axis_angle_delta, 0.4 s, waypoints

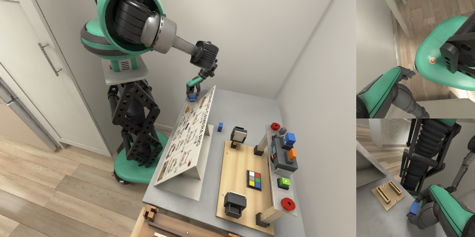R 340 -50 837, -7 -25 -97, -95 31 -1, 15, tips 15 25 124, 15 67 125, 7 44 67, -10 40 60, -21 40 54. L 70 271 516, -64 5 -76, -74 23 64, 96, tips 15 12 123, 21 -106 124, 4 -106 125, -13 -107 122, -28 -104 102. Base. Camera -77 -771 1484, 28 64 -72, 92 -38 3

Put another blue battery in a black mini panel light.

right position: 0.0 0.0 1.0; gripper: 0.0; thumb: 0.1 2.0 -0.5; index: 0.3 -2.0 -0.6; middle: 0.0 0.0 -0.3; ring: 0.0 0.1 -0.3; little: 0.0 0.0 -0.2
left position: 0.0 0.0 0.0; thumb: 0.0 0.0 0.0; index: 0.0 0.0 0.0; middle: 0.0 0.0 0.0
